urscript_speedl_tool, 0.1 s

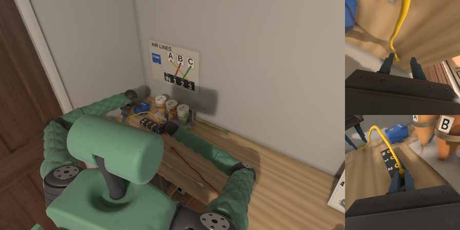R -152 1046 1229, -46 47 76, 86 0 52, 12. L -406 1027 1312, -38 92 7, -18 1 -98, 45. Base. Camera 1094, -4 61 79, 100 6 0

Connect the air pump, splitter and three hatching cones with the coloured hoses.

speedl(in_tool([0.000, 0.000, 0.000, 0.00, 0.00, 0.00]), a=5) # right
rq_move(255) # right
speedl(in_tool([-0.086, 0.002, 0.038, -0.24, 0.39, -0.68]), a=5) # left
rq_move(151) # left
set_base([0.000, 0.000, 0.00])
